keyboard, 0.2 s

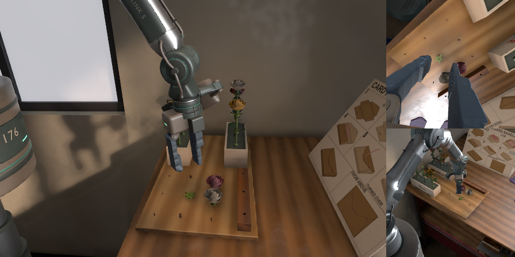R -9 367 616, 9 99 6, 86 -11 49, 42. Base. Camera 1302, -2 41 91, 100 4 0

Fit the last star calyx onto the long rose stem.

> f36 s8 q3
